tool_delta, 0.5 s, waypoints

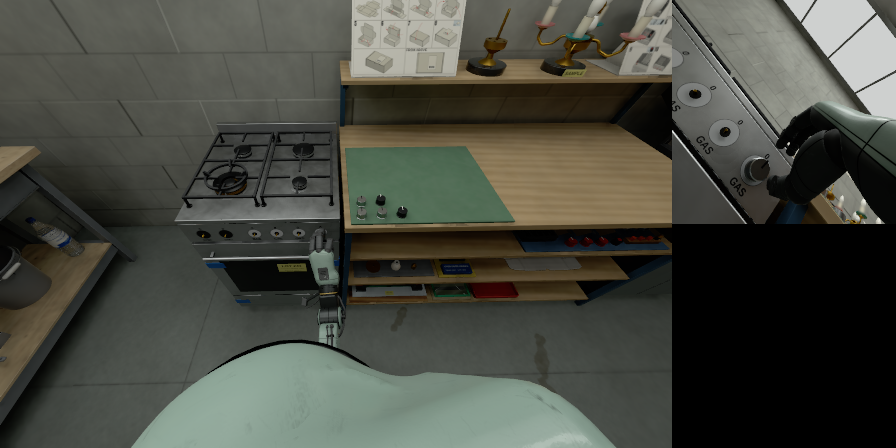R -46 707 510, 10 19 98, -27 -94 21, 43, tips 20 25 148, 31 88 150, 8 87 150, -13 48 79. Base. Head -29 50. Camera 1531, 0 77 64, 100 0 0

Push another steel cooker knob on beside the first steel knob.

R418600539550503492499t500500500i500500500m500500500r500500501 B500500500
